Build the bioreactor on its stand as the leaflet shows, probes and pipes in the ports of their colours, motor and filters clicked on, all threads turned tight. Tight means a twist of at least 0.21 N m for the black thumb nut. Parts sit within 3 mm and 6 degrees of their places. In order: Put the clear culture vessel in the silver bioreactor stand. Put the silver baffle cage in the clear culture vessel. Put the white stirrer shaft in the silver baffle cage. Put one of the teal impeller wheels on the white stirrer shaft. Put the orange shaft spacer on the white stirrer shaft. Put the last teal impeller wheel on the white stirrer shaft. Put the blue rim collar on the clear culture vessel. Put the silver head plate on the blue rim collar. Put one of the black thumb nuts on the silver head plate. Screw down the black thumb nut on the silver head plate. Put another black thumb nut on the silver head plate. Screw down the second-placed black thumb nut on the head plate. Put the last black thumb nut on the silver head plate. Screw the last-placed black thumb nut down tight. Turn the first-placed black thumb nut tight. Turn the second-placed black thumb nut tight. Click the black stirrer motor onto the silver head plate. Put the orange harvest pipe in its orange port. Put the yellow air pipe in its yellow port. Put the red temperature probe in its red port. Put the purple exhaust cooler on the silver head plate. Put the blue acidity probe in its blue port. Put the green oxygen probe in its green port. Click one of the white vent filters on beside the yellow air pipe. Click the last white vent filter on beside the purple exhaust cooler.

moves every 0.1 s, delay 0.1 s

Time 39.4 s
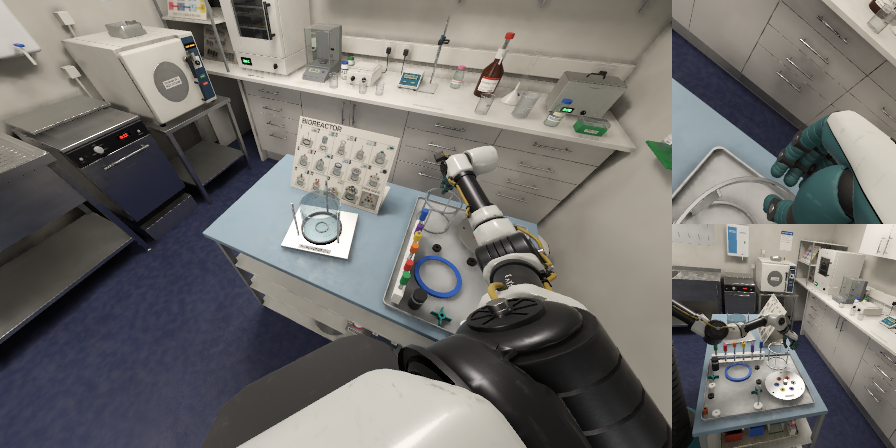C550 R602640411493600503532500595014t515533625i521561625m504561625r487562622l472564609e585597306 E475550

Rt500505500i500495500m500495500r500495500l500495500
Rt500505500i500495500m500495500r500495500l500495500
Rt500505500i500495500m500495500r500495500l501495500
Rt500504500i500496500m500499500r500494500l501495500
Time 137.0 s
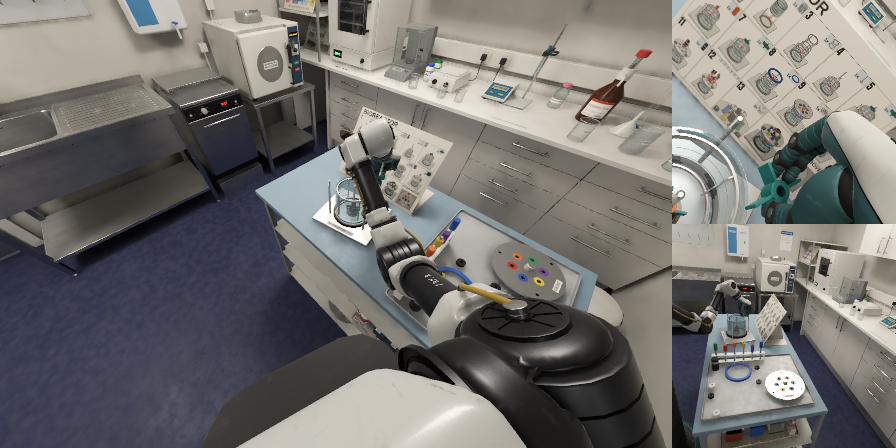C550 R537621404500600500551500586018t515528625i524559626m507563626r490543556l478542551e539610312 E475550

B500500534
B500500523
B500500511
hold
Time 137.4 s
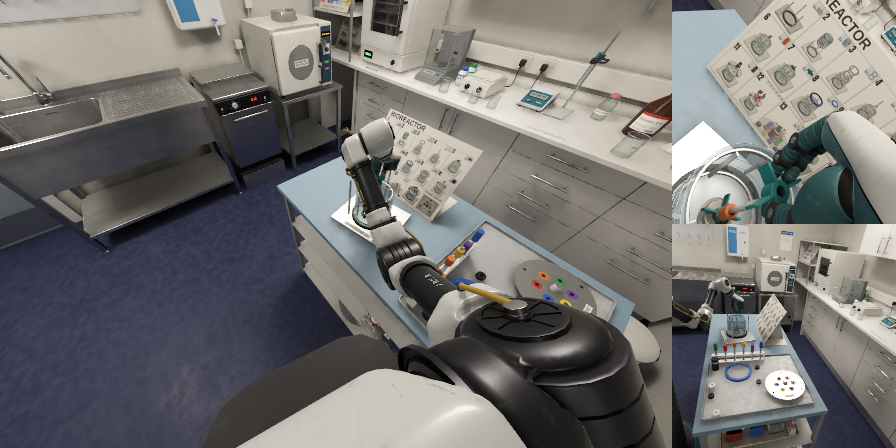C550 R537621404500600500551500586018t515528625i524559626m507563626r490543556l478542551e537610312 E475550

hold
R501503497500497500500 B500500500
R501507495500495500500
R501508495500496500500
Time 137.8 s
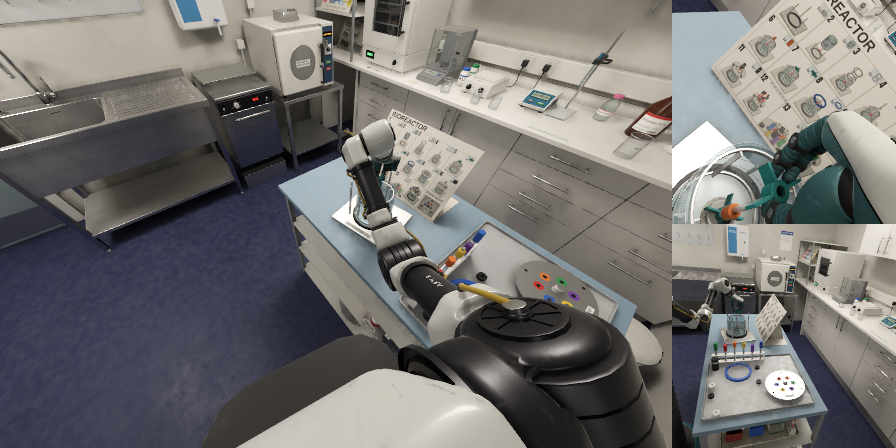C550 R537622403500600500548500588018t515528625i524559626m507563626r490543556l478542551e537611312 E475550

R501506497
R500503499
R500500499
hold
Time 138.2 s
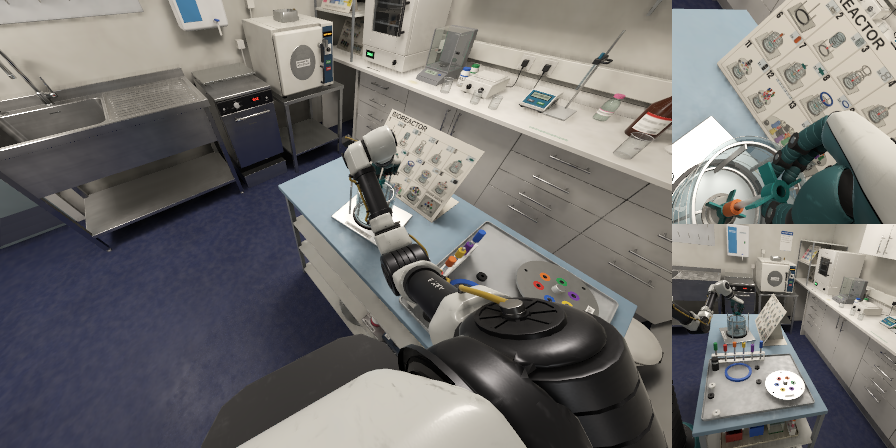C550 R537625403500600500546500589018t515528625i524559626m507563626r490543556l478542551e539613310 E475550

hold
R500499498
R500500498
R500501498
R500502499
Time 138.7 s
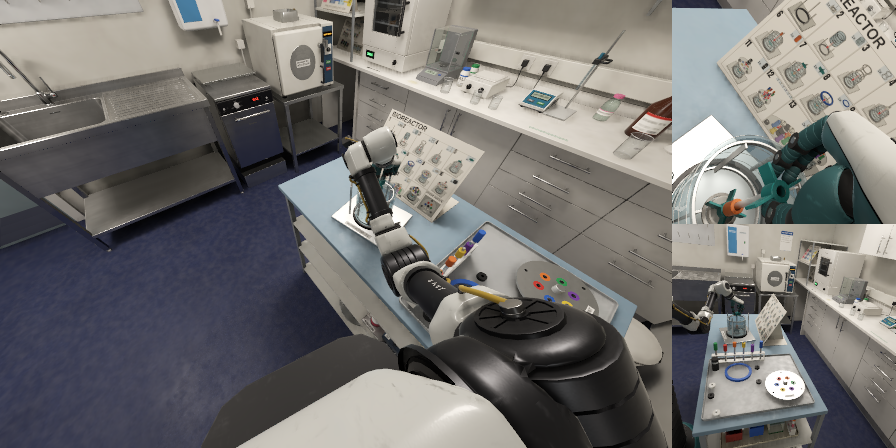C550 R537625403500600500546500589018t515528625i524559626m507563626r490543556l478542551e540613310 E475550

R499503499
R499503498
R499503498
R500503498
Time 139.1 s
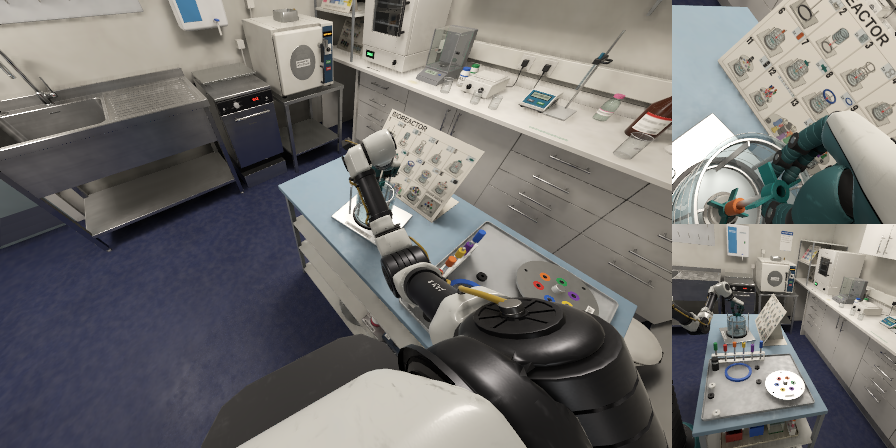C550 R538627403500600500546500589018t515528625i524559626m507563626r490543556l478542551e540613310 E475550

R500503499
R499503499
R499502499
hold
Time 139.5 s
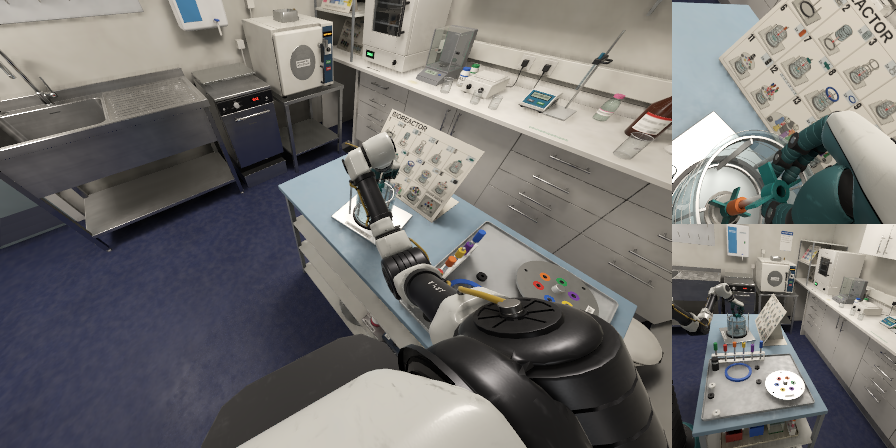C550 R537629403500600500546500589018t515528625i524559626m507563626r490543556l478542551e540614309 E475550

hold
hold
R500502498
R500507498
R500512498
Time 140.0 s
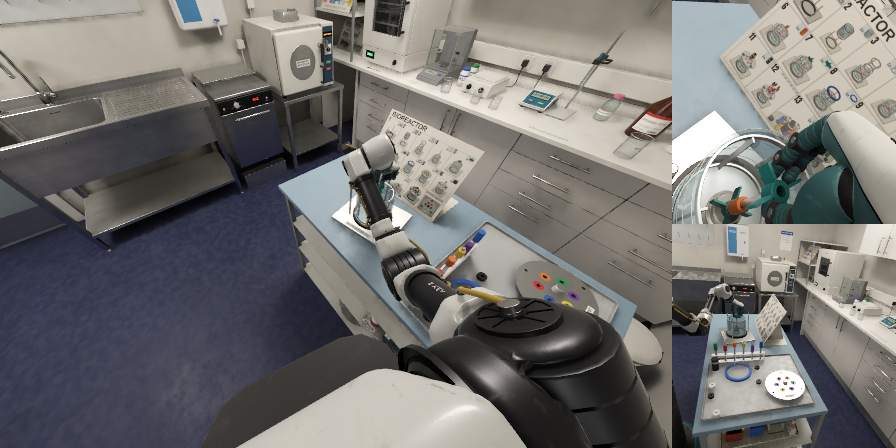C550 R538630403500600500546500589018t515528625i524559626m507563626r490543556l478542551e540614309 E475550

R499514499
R499516499
R499515499
R499514498
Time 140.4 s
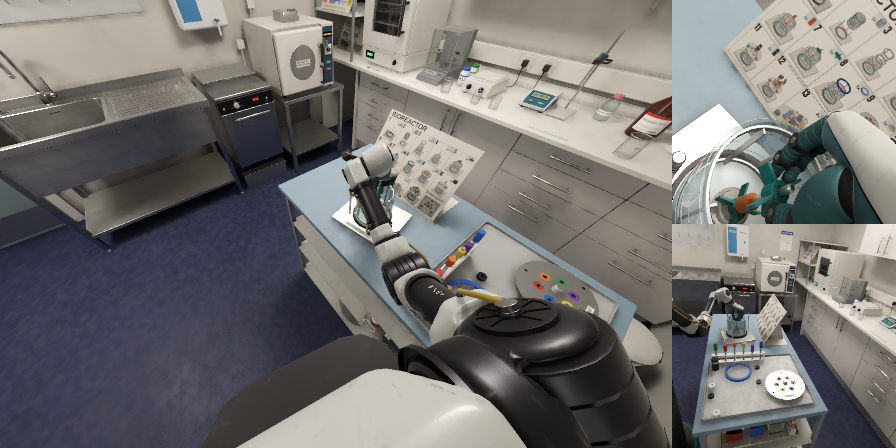C550 R538637403500600500546500589018t515528625i524559626m507563626r490543556l478542551e540616307 E475550

R499512498
R499510498
R499507499
R500506499
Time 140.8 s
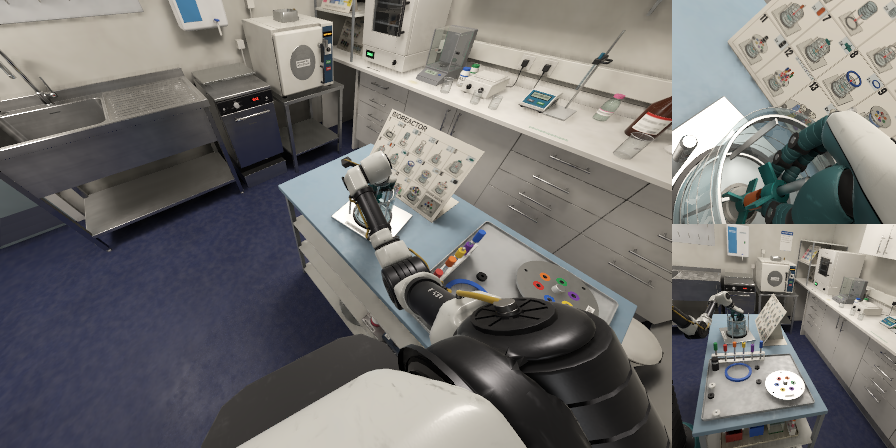C550 R537642403500600500546500589018t515528625i524559626m507563626r490543556l478542551e540617305 E475550

R500504499t503513497
hold
R499499498
hold
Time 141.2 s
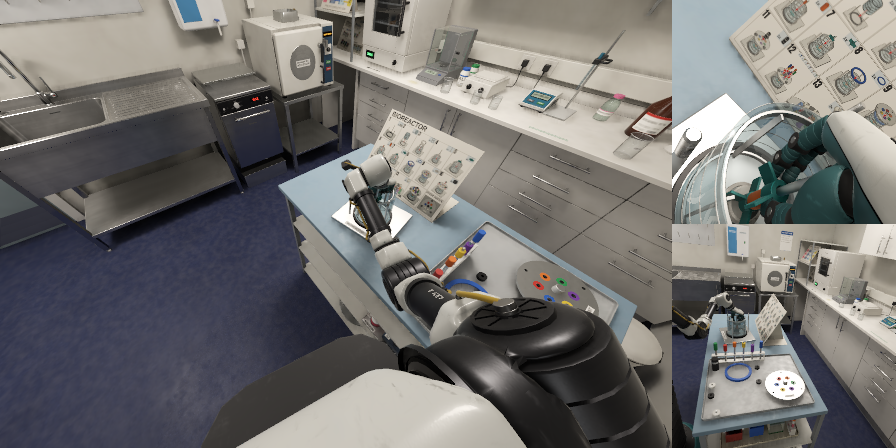C550 R538644403500600500546500589018t516528625i524559626m506563625r490543556l478542551e540618304 E475550

hold
hold
Rt501507499i499497499m500497499
Rt499500500i500499500m500499500
Rt500498500i500502500m500502500
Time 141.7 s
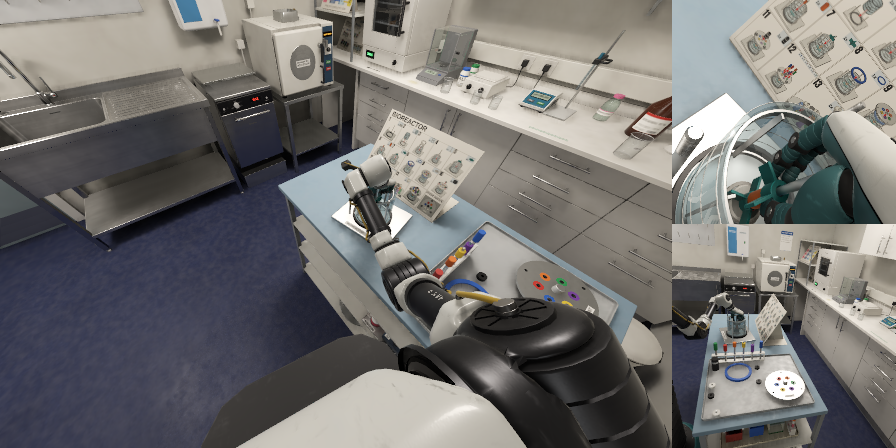C550 R537644403500600500546500589019t516528625i524560626m507563626r490543556l478542551e540618304 E475550

Rt500496500i500504500m500505500
Rt500495499i500511499m500507499r500499502l500499501
Rt499497499r501497503l501497503
Rt499501500i500505500m500502500r500498506l500499504
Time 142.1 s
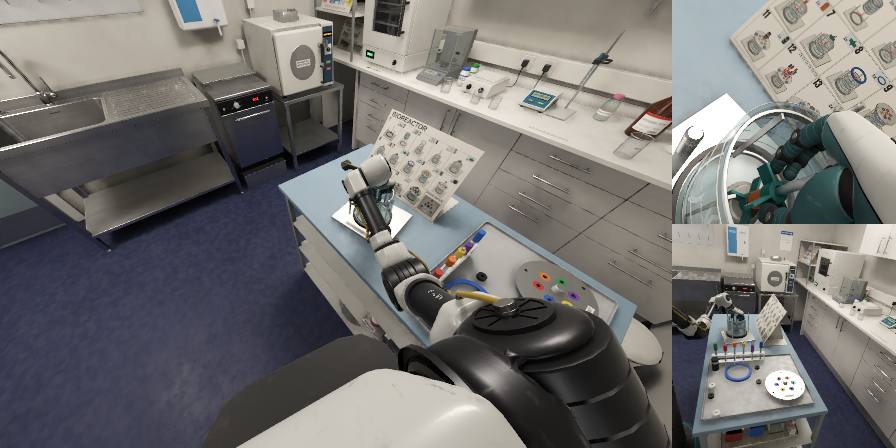C550 R537644403500600500546500589030t516523625i524567626m507569625r490542557l478541551e540618304 E475550

Rr500499504l500499503
Ri500499500r500500503l501499505
Ri500499500r500500502
Rr500500502l501500504
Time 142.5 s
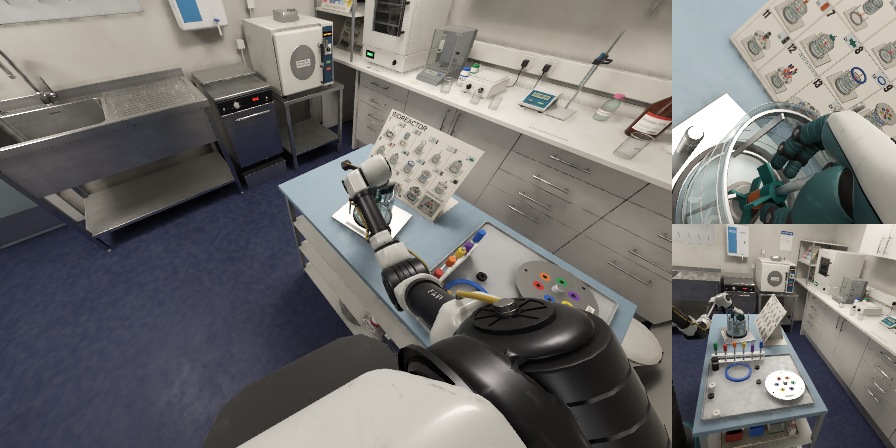C550 R537644403500600500546500589030t515524625i524570626m507569625r490540562l479539557e540618304 E475550

Rr500500502l500500502
Rr500500502
R500496499r500500502
R500487499
R500476499
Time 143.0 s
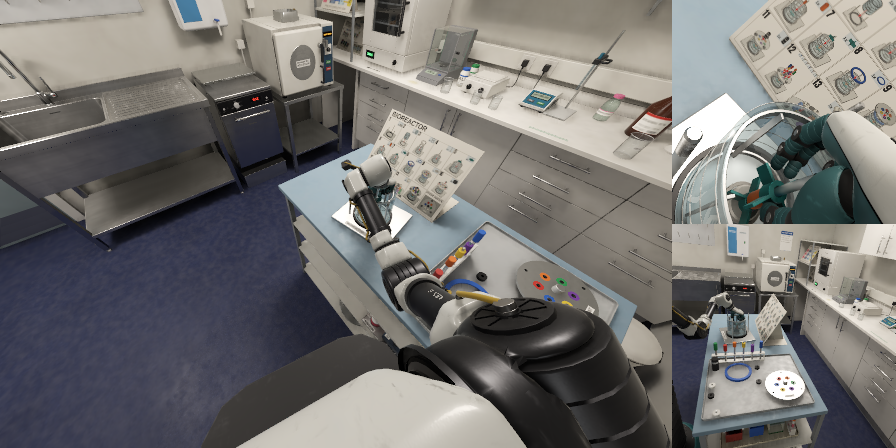C550 R538644403500600500546500589030t515525625i524569626m507569625r490540565l479539560e540618304 E475550

R499466499
R499462499t500499500i500501500m500501500
R499463499499499500500
R499468499
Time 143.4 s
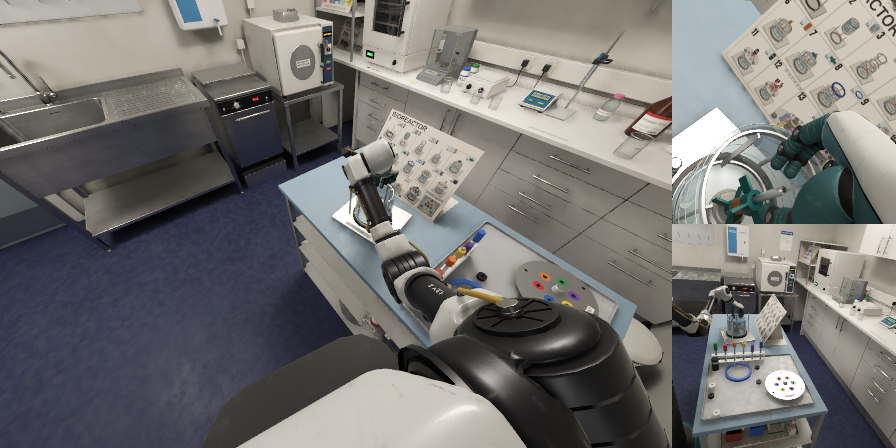C550 R538631403500600500546500589030t515524625i524570626m507570625r490540566l479539560e540615307 E475550

R500474499500500500500
R500480499
R500489498
hold
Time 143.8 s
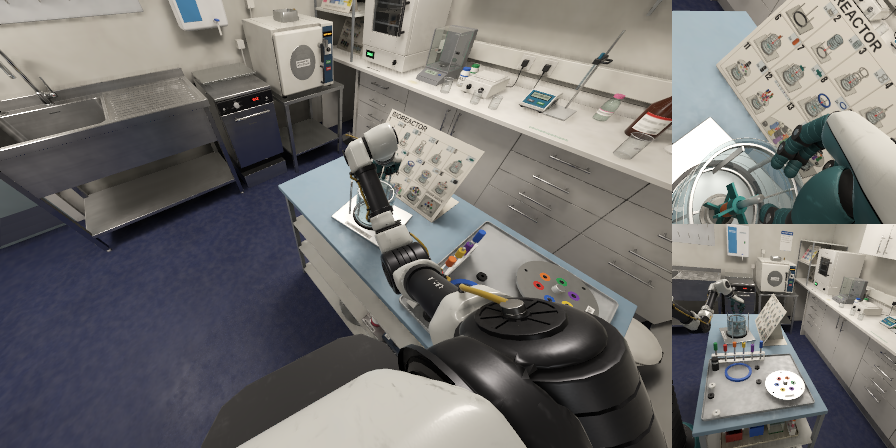C550 R538622403500600500546500589031t515524625i524570626m507570625r490540566l479539560e540612311 E475550

R499498498
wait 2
B500500496
B500500486
B500500471
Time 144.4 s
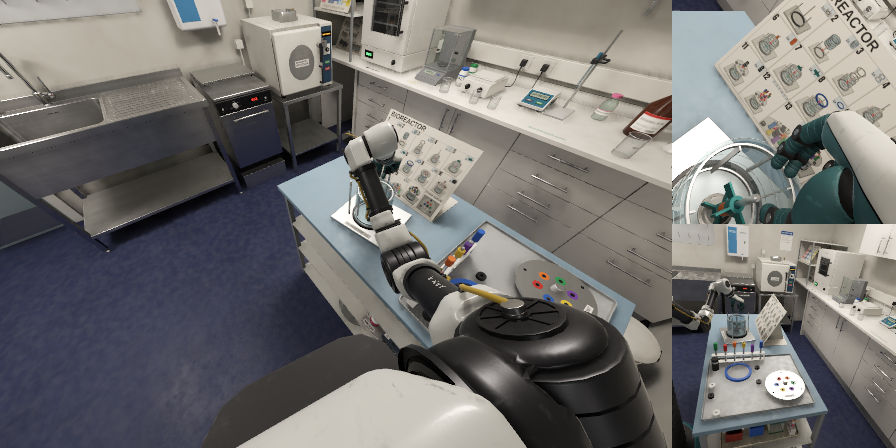C550 R537622403500600500546500589031t515524625i524570626m507570625r490540566l479539560e539612312 E475550

B500500456
B500500444
B500500435
B500500431
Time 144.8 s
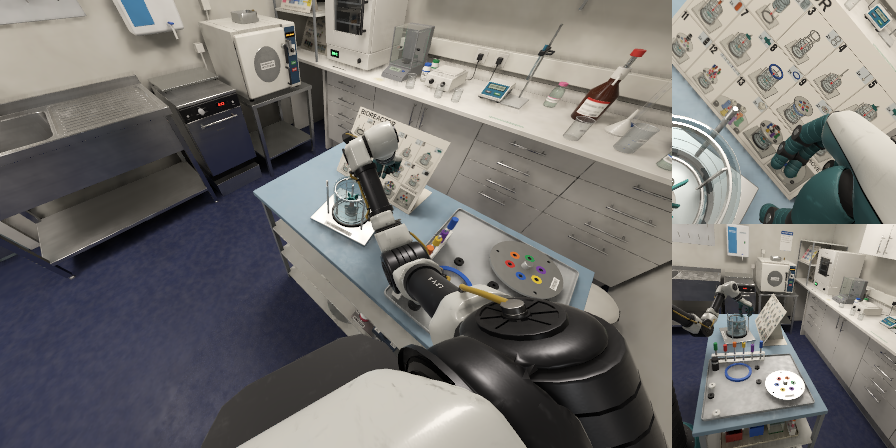C550 R538622403500600500546500589031t515524625i524570626m507570625r490540566l479539560e538612312 E475550

B500500429
R499498499 B500500431
B500500437
B500500445
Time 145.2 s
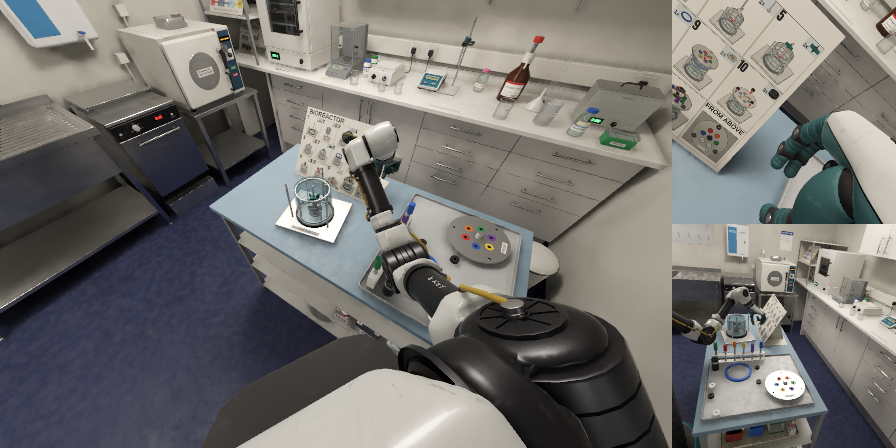C550 R538622403500600500546501589031t515524625i524570626m507570625r490540566l479539560e537612312 E475550

B500500458
B500500471
B500500486
hold
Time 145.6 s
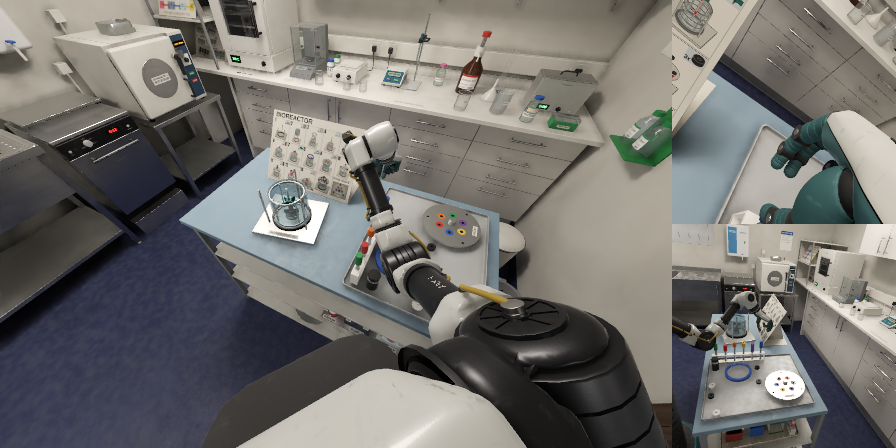C550 R537622403500600500546500589031t515524625i524570626m507570625r490540566l479539560e539612312 E475550

hold
R503501489500495500500 B500500500
R508505477500489500500
R515509463500482500500
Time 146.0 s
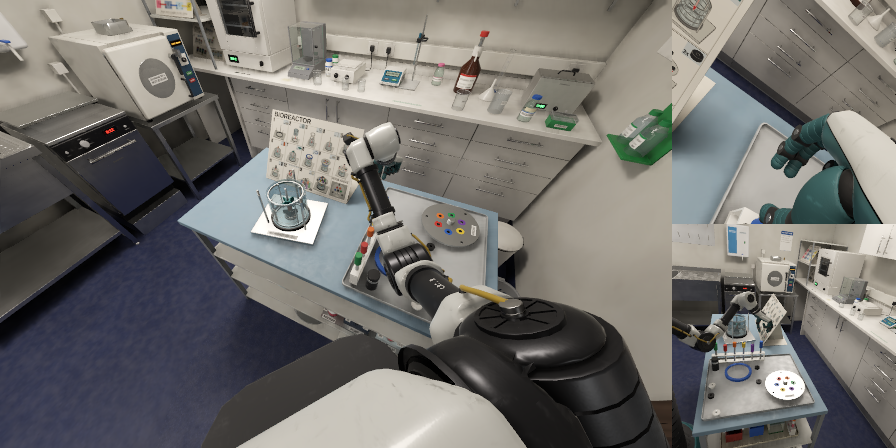C550 R539623400500600499542501591032t515524625i524570626m507570625r490540566l479539560e541613310 E475550

R518511455501478500500
R517512453501477500500
R516513454500477500500
R514517457499479501500
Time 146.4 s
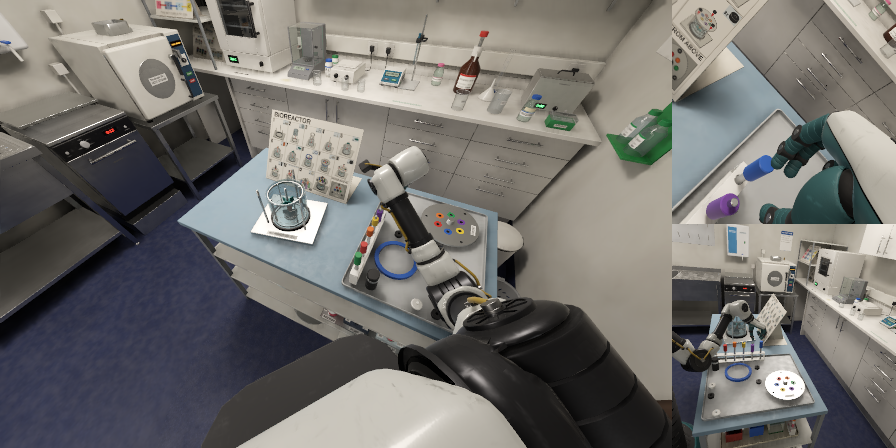C550 R545628384501600501514499599032t515524625i524570626m507570625r490540566l479539560e564619296 E475550

R512528461499481501500
R508537468499484501500
R504541479499489501500
R502540489500494501500
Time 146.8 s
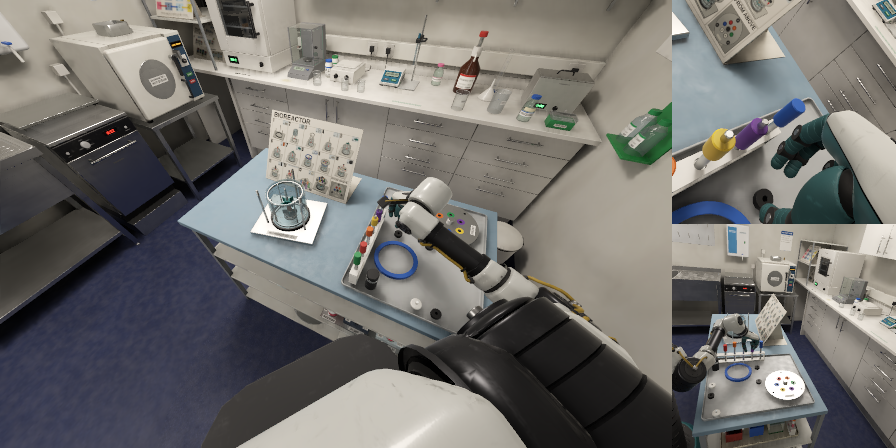C550 R549640370501600500489500599032t515524625i524570626m507570625r490540566l479539560e595606281 E475550

R500536497
R499529500
R498522500
R499515500
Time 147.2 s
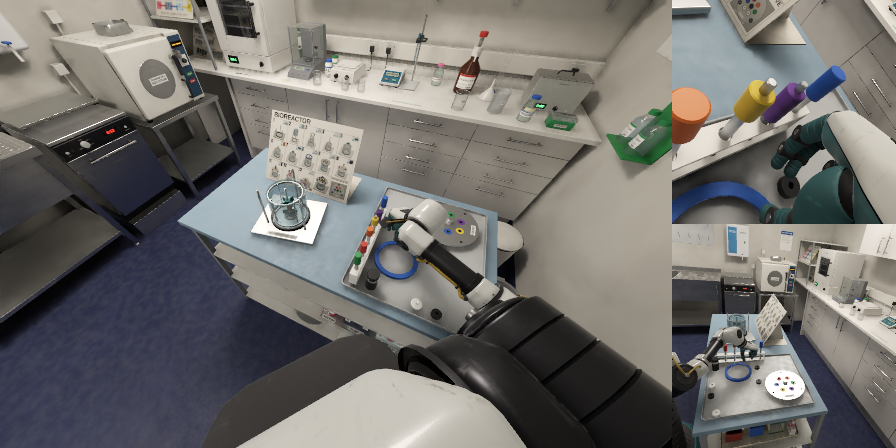C550 R550654368500600500486500599032t515524625i524570626m507570625r490540566l479539560e593612273 E475550

R499507500
hold
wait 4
R499499501
hold
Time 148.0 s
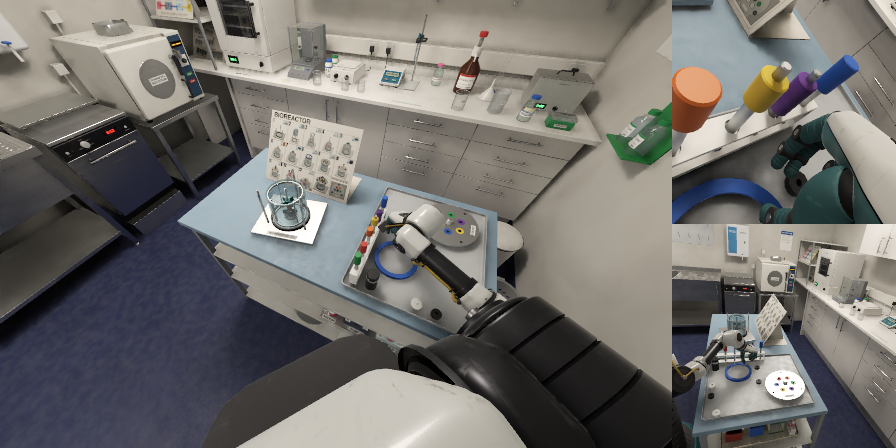C550 R550657368500600501486499599032t515524625i524570626m507570625r490540566l479539560e590615272 E475550

hold
hold
R498504500
R498510500
R498514500499500499500
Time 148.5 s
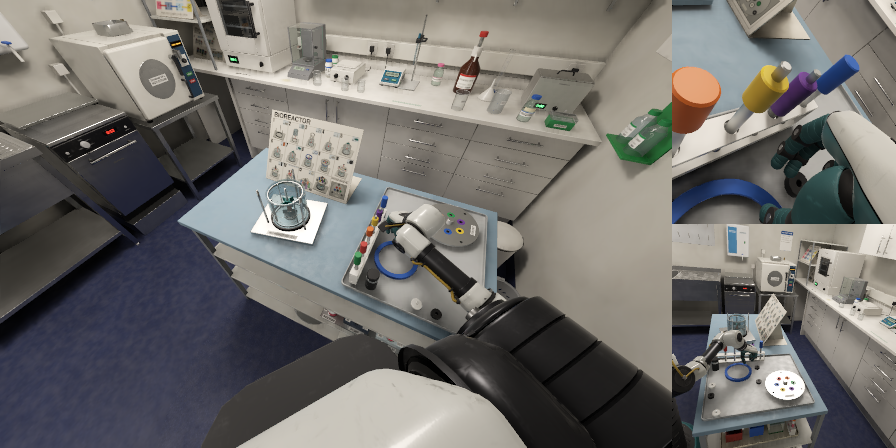C550 R550658369500600500486499599032t515524625i524570626m507570625r490540566l479539560e589616272 E475550

R499515500
R499513500
R499511499
R499508499
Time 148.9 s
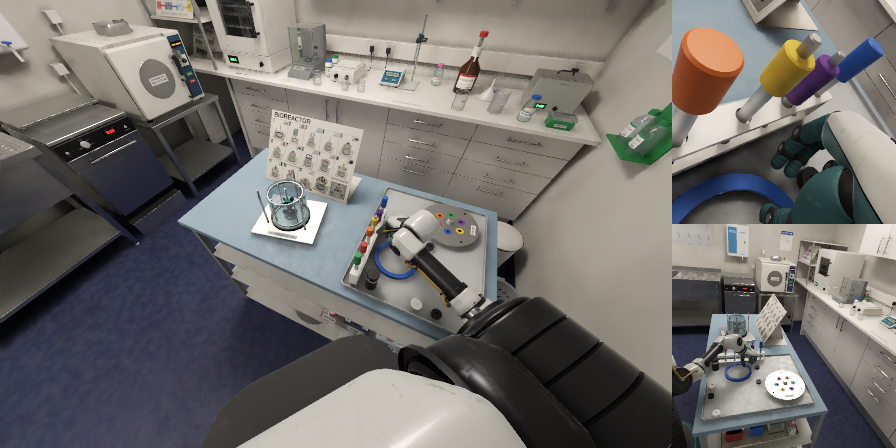C550 R550664369500600499486501599032t515524625i524570626m507570625r490540566l479539560e585619271 E475550

R499506500
R499503500
hold
hold
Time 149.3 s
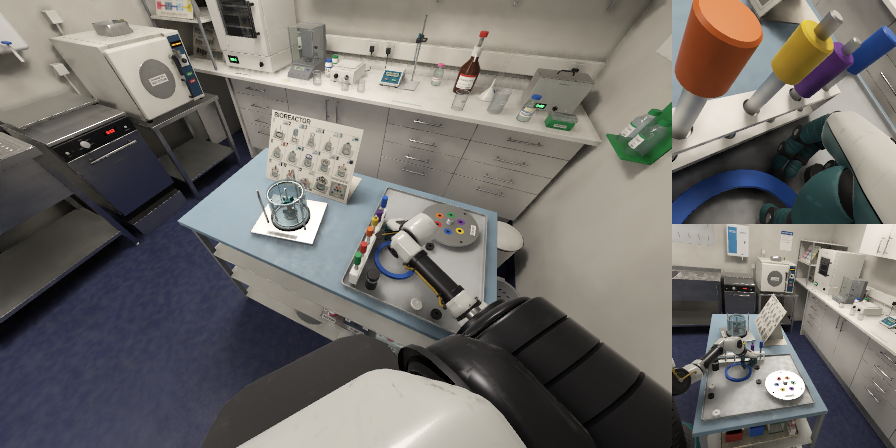C550 R550667369500600500486500599032t515524625i524570626m507570625r490540566l479539560e583621270 E475550

Rt500507500i500494500m500495500
hold
Rt500506500i500493500m500495500
Rt500505500i500493500m500495500
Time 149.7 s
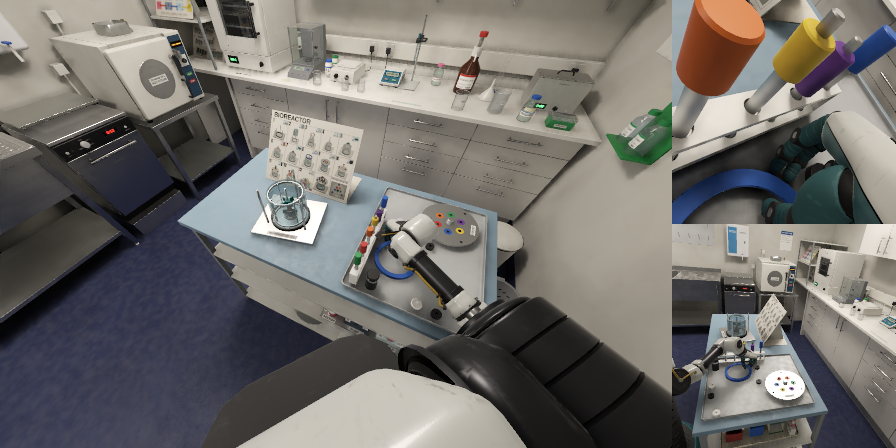C550 R550667369500600500486500599021t515529625i524565626m507566625r490540566l479539560e583621270 E475550

Rt500505500i500493500m500495500
Rt500506500i500493500m500494500
Rt500506500i500493500m500494500
Rt500501499i499498499m500494500
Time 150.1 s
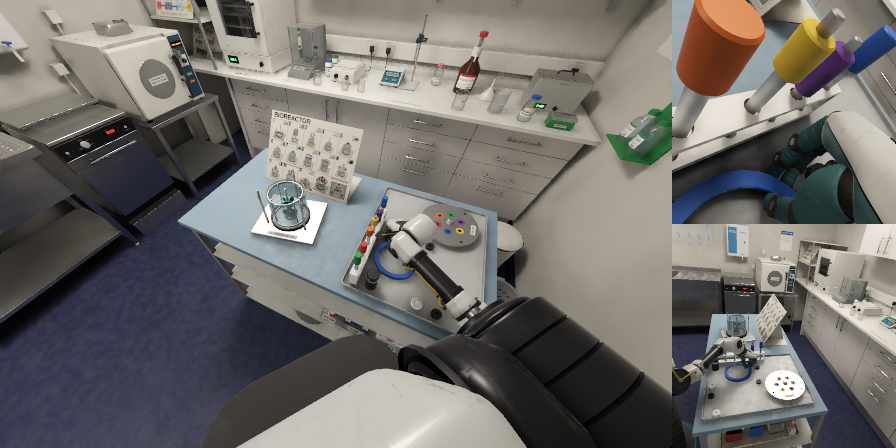C550 R550667369500600500486500599010t515534625i524558627m507560626r490540566l479539560e583621270 E475550

Rt500507498i499494498m499498499
Rt501517495i498492497m499495497r500500498l500501498
Rt502525491i498489496m499493495r500500497l501500497
Rt503525490i497488495m499491495r500500497l501501497
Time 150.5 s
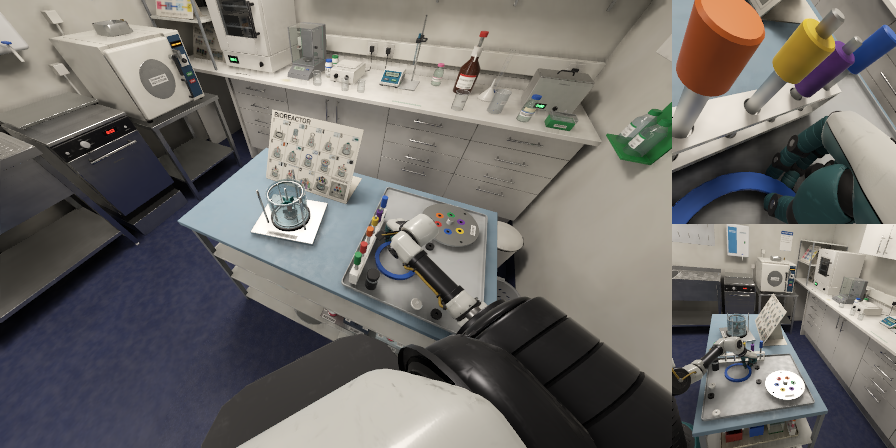C550 R550667369500600500486500599008t515534625i524557626m506558625r490540565l478539558e583621270 E475550

Ri497487495r500500497l501501497
Rt503523491r500500497
Rr500500497l500500498
Rr500500497l500500498
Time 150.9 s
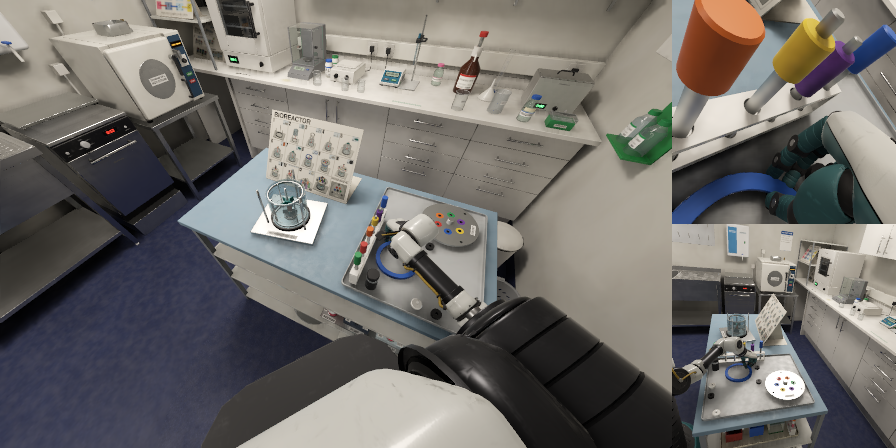C550 R550667369500600500486500599007t514535625i524557626m505558625r490540561l479540555e583621270 E475550

hold
Rr500501498l500501498
R499492500
R499482500
R499469500r500501499l500501499
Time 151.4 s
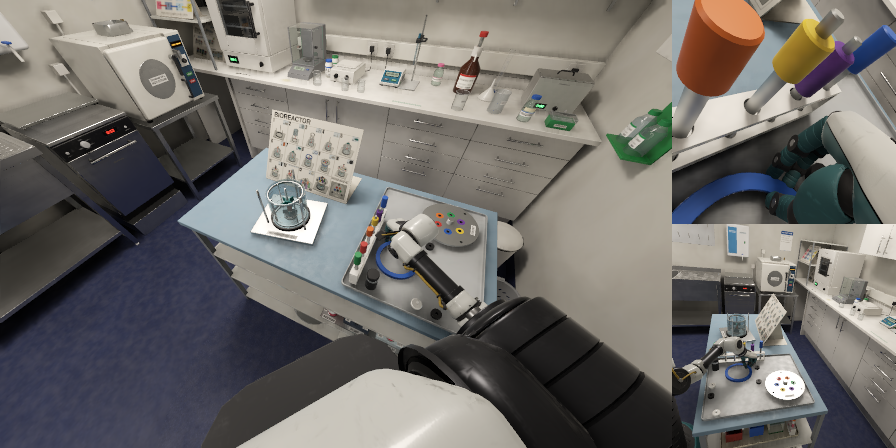C550 R550667369500600500486500599007t514535625i524557626m505558625r490541558l479541552e583620270 E475550

R499458500
R500447501500501500500
R501441503501502500500r499501499l500500499
R505440510502505500500
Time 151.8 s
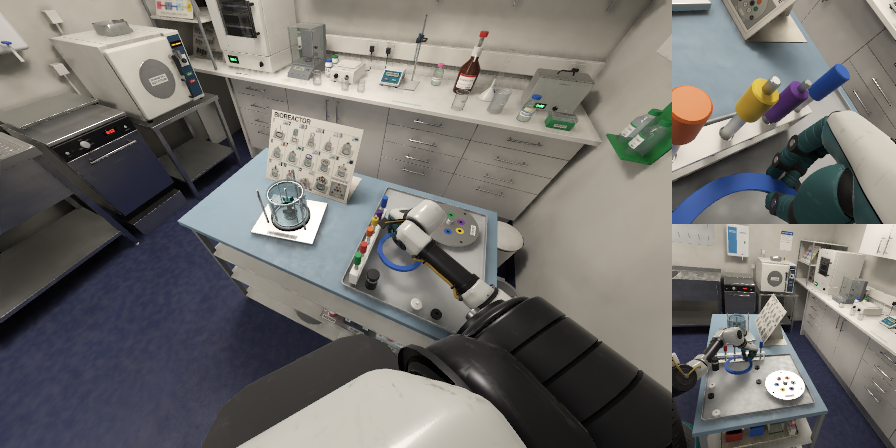C550 R550651369500600500487500599007t514535625i524557626m505558625r490542557l478542551e593612274 E475550

R511446520504510500500
R518454532507516500500
R522465542509522499500
R519475545508525499500
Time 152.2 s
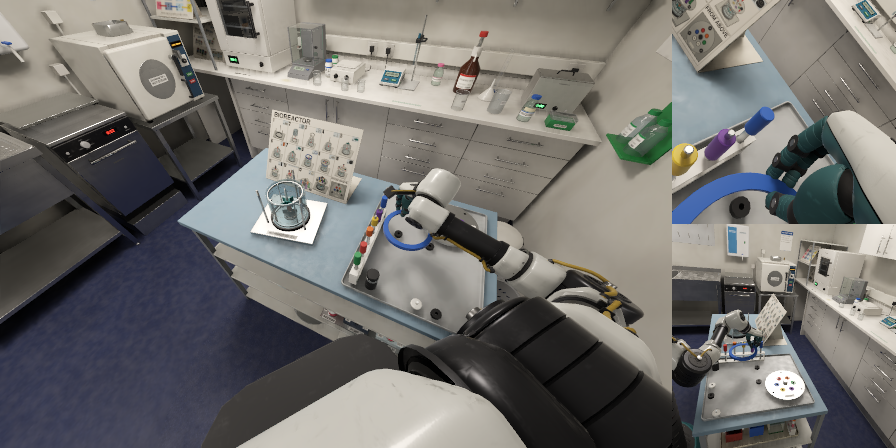C550 R555630376501600506500494600007t514535625i524557626m505558625r490542556l478542551e603595285 E475550

R506484540504526500500
R495487534501526501500
R476487526497523502500
R461484519494519503500
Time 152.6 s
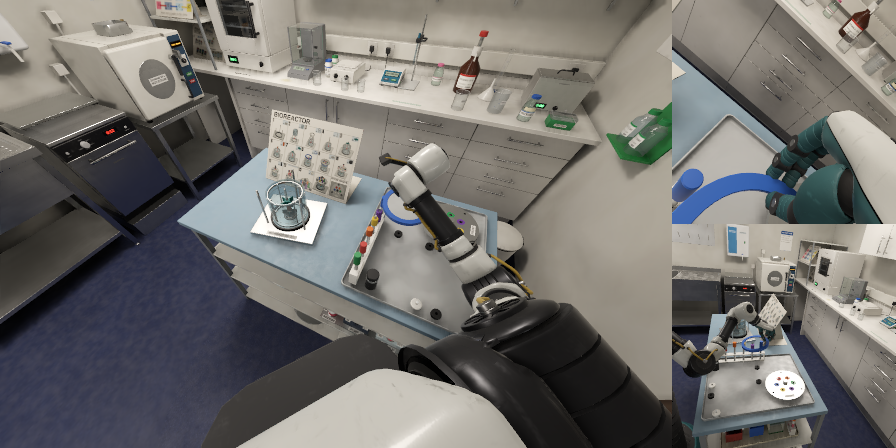C550 R560622393503599512535488593007t514535625i524557626m505558625r490542556l478542551e576612297 E475550

R453482511493513503500
R455481506494509502500
R463483502495506501500
R471486501496504501500
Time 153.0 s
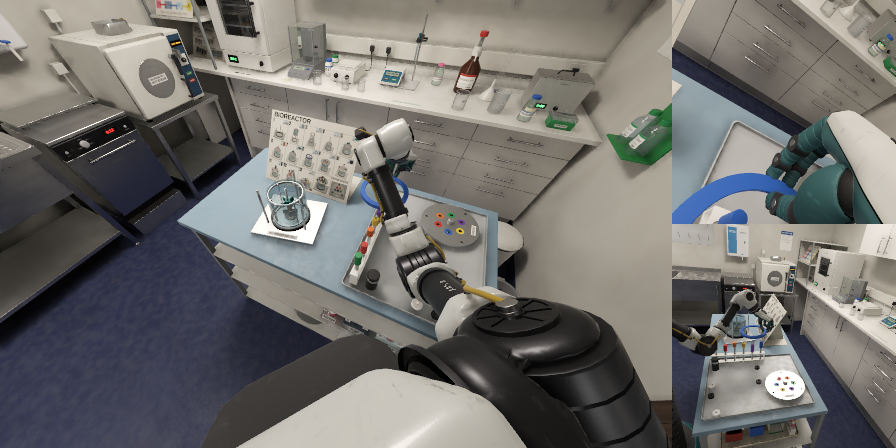C550 R544616398500600504554497584007t514535625i524557626m505558625r490542556l478542551e545612310 E475550

R477488500496503501500
R482490500497502501500
R489494500
R495497499
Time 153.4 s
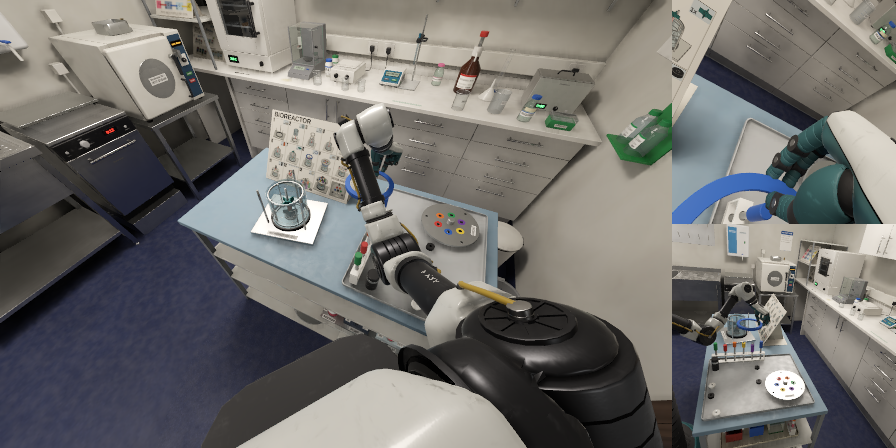C550 R534611399499600498558502581007t514535625i524557626m505558625r490542556l478542551e533608315 E475550

hold
hold
hold
Rt504523491i497486495r500501500
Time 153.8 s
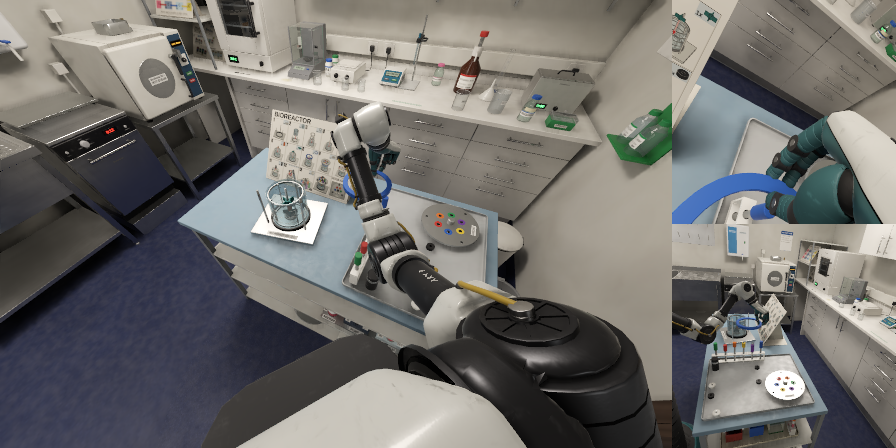C550 R533611399499600498558503581007t514535625i524557626m505558625r490542556l478542551e532608315 E475550

R499498498
hold
R500498498
hold
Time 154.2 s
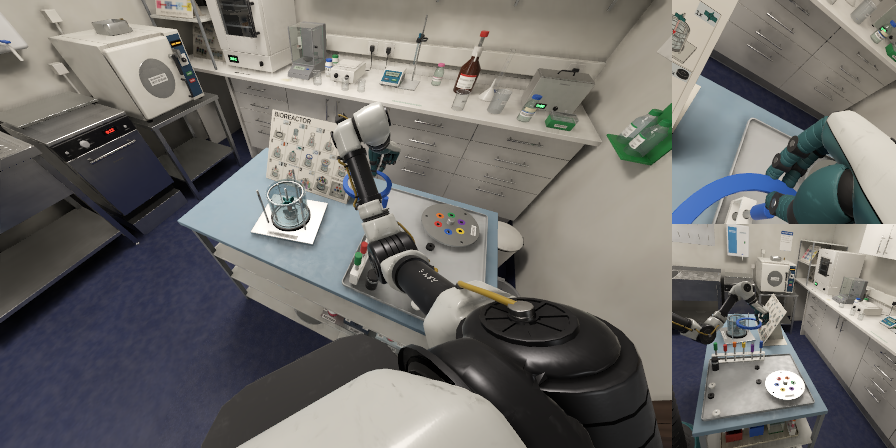C550 R533611399499600498558502581007t514535625i524557626m505558625r490543556l478542551e532608315 E475550

R500497498
hold
B500500503
B500500515
B500500533
